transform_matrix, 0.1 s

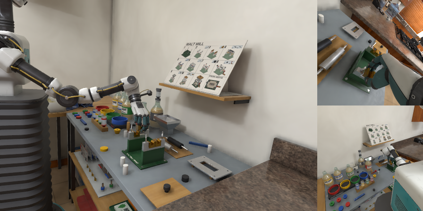R 636 -262 127, 0 0 -100, 26 -96 0, 18, tips 15 30 124, 24 63 125, 6 63 125, -10 43 56, -22 42 51. Base. Camera 379 -1206 471, 33 92 -22, 94 -32 8
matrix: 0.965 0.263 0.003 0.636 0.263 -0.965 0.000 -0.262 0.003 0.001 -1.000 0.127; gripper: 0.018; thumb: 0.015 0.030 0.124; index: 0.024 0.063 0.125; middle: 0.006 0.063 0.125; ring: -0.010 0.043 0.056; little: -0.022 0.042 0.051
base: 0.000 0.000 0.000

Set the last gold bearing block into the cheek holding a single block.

matrix: 0.965 0.263 0.003 0.636 0.263 -0.965 0.000 -0.262 0.003 0.001 -1.000 0.126; gripper: 0.003; thumb: 0.017 0.046 0.118; index: 0.023 0.054 0.123; middle: 0.005 0.056 0.122; ring: -0.011 0.043 0.056; little: -0.021 0.041 0.051
base: 0.000 0.000 -0.001
